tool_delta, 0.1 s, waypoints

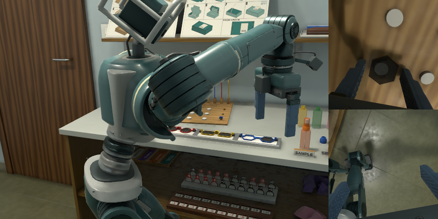R 241 278 720, 0 100 0, 27 0 -96, 110. L 138 537 1681, 0 100 0, -27 0 -96, 54. Base. Camera 1365, -1 31 95, 100 5 0

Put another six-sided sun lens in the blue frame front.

L500500500500500500481 B500500500
